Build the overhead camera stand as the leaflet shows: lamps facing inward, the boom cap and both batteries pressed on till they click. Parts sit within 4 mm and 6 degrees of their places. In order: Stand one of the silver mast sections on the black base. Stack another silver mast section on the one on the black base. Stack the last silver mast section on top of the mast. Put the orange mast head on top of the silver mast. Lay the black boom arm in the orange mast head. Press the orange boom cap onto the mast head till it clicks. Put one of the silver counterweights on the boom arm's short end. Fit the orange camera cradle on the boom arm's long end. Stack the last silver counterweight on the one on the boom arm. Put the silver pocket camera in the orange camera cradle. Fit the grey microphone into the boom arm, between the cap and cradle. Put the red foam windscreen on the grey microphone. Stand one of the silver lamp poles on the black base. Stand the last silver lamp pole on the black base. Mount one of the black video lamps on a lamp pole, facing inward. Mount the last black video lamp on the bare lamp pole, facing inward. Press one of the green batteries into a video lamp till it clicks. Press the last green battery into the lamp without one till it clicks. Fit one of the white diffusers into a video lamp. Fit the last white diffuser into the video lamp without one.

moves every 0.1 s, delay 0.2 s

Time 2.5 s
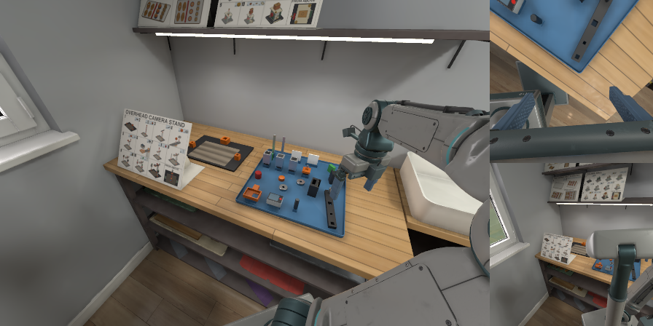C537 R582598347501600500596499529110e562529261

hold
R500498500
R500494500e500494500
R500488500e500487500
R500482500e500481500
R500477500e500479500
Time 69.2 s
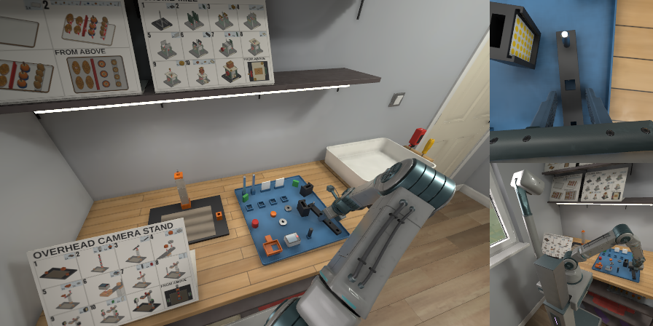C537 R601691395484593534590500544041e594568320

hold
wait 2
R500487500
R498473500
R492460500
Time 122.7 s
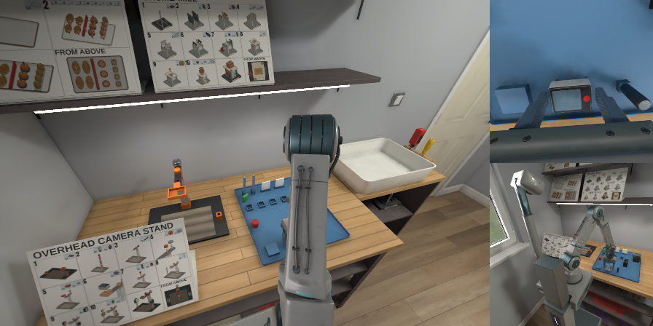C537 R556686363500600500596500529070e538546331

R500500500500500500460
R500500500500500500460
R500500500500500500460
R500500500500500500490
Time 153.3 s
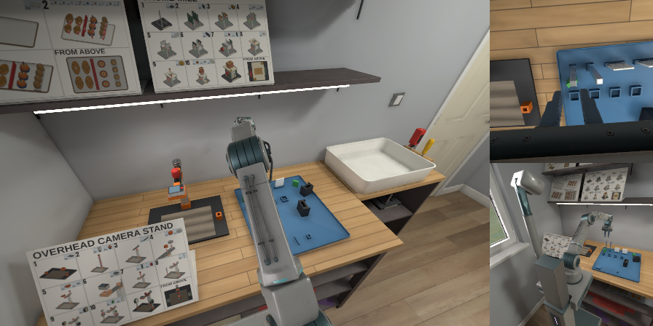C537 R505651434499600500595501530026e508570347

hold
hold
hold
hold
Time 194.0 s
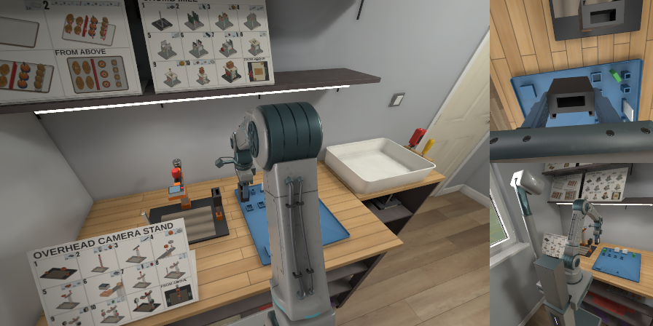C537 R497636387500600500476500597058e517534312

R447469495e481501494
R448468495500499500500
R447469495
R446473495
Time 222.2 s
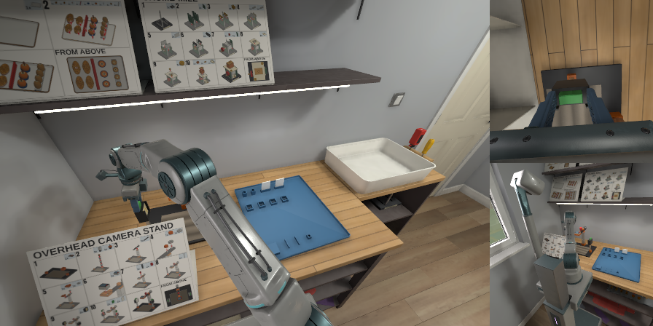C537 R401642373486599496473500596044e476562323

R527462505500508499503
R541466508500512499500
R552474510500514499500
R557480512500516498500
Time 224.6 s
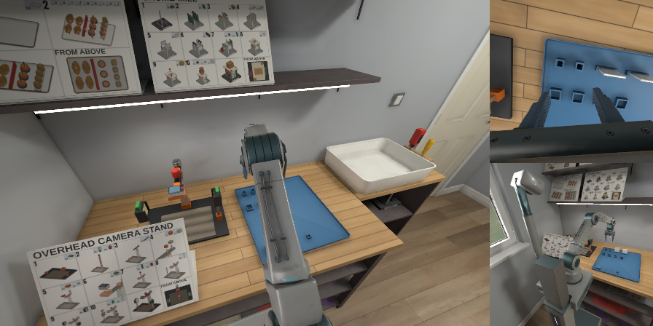C537 R519657434499600501588500547062e518569349

R536528520499512500500
R521528512500507500500
R508524504
R500514500
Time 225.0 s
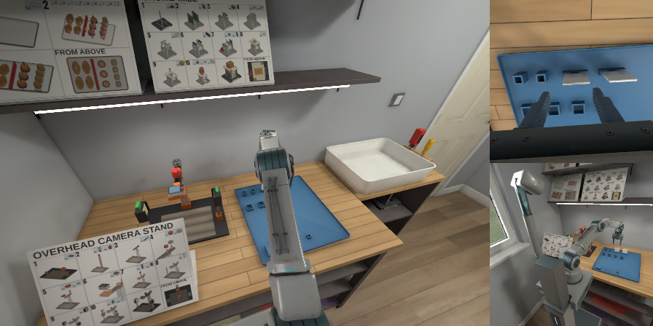C537 R534669442500600499595501531062e526585358

hold
hold
hold
R500506501500501500500
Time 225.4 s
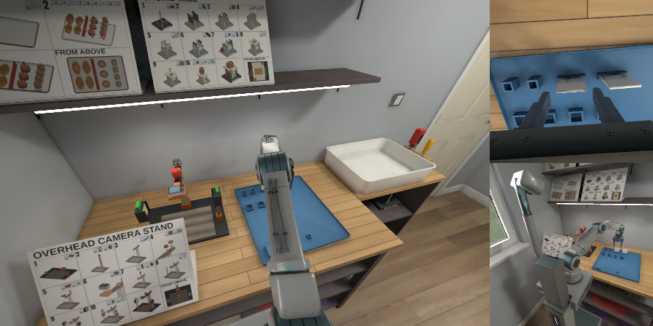C537 R534672442500600500595500531062e526586358

R500513501
R500515501
R500512500
R500506500
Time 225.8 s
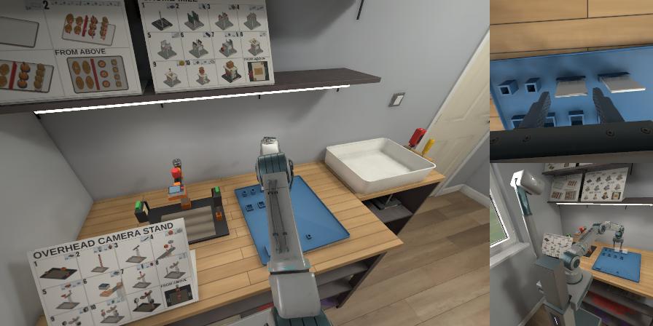C537 R534677443500600500595500530062e526589359

R500502499
hold
R500500500500500500460
R500500501500500500460
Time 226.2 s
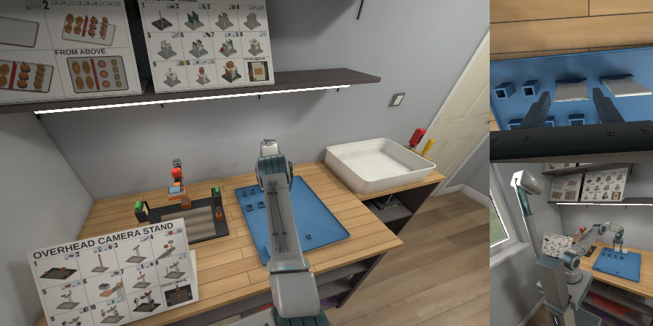C537 R534678442500600500595500530062e526589360

R500500500500500500460
R500500499500500500490
R500500500500500500490
R500500500500500500490
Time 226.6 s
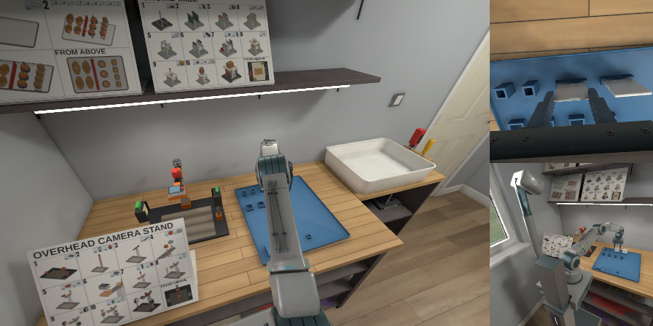C537 R534678442500600500595500530049e526589360

hold
hold
hold
hold
R500488500
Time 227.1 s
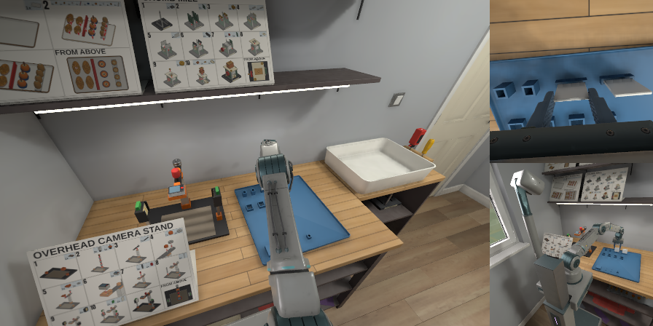C537 R534678442500600500595500530049e526589360

R500475500
R500462500
R499456498500499500500
R494452495500495500500
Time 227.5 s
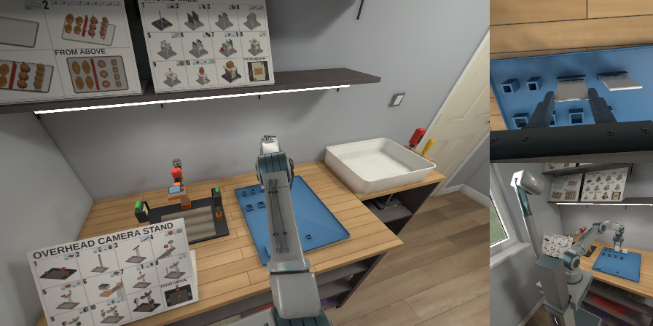C537 R534666443500600500595500530049e526585358

R487453489500491500500
R478458482500485500500
R470464476499479500500
R463470471499475500500
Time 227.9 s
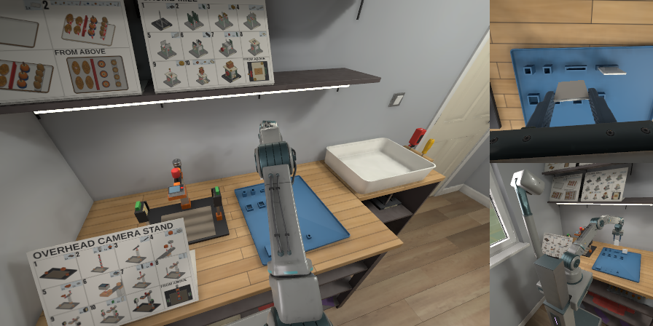C537 R529649438500600501590500543049e524571351

R459476468499472499500
R458479466500470499500
R458479466500470500500e486471471
R458479467499470500500
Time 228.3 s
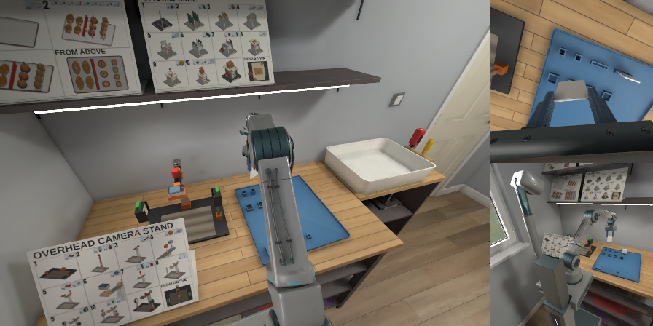C537 R509636423500600501561499579049e518555339

R457480467499470500500
R457480466499470500500
R458479466500470500500
R458479466500471500500
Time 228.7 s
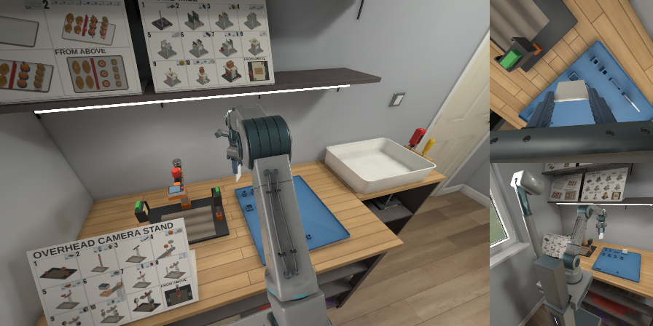C537 R493628410500600500525500597049e513545327

R459482467499471500500
R464496472499475500500
R471511478500480500500
R484520488500489500500
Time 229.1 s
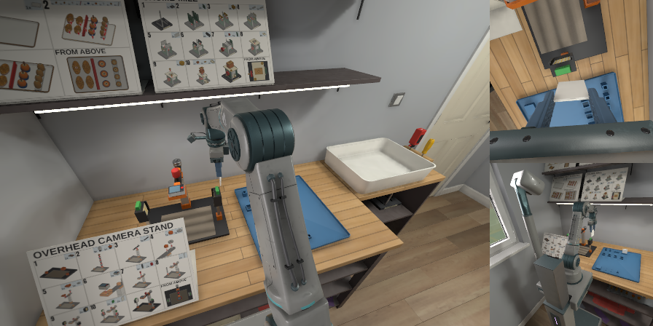C537 R474623395500600500479500598049e511539319

R495521496500496501500
R500514500
hold
hold
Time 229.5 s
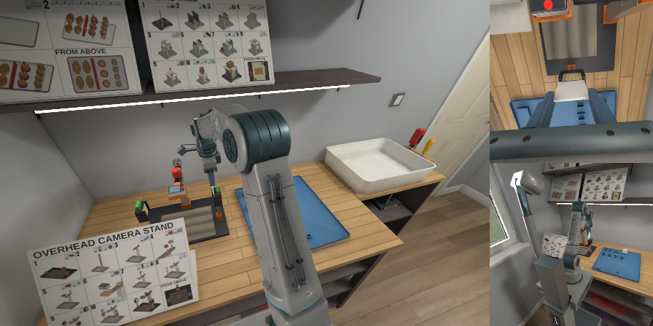C537 R471630393500600500472500596049e510540319

hold
R500500501
R500501501
R500502501
R501503501
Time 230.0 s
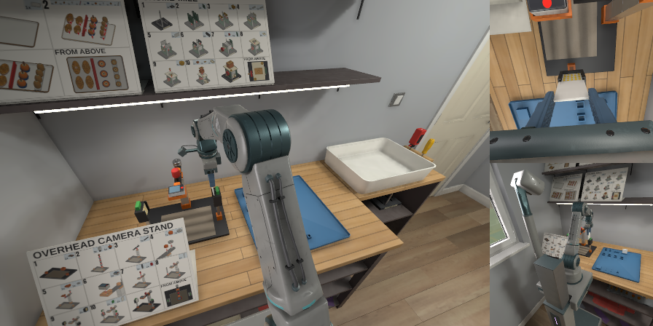C537 R471630393500600500472500596049e510540319

R501503501
R500504500
R500505500
R500506500
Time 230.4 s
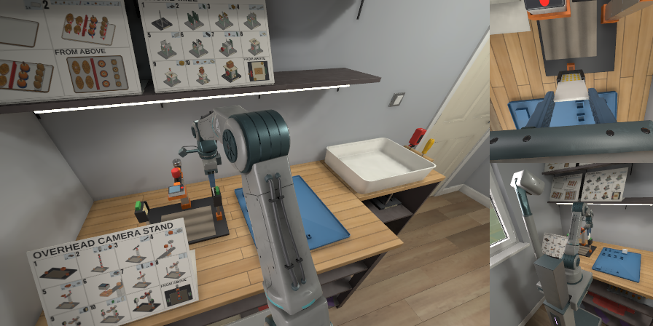C537 R471631394500600500472500596049e509540320

R500506500
R500505500
R500505500
R500506500
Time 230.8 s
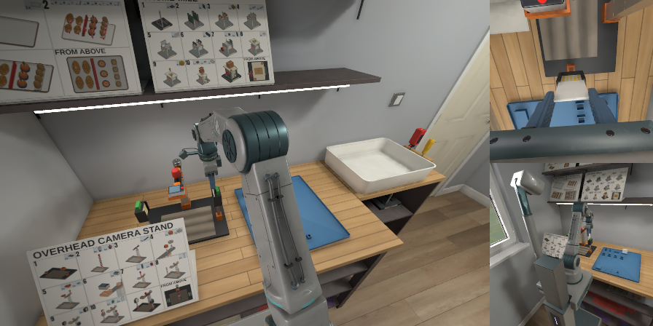C537 R471634394500600500472500596049e509541320

R500506500
R500505500
R500505500
R500505500
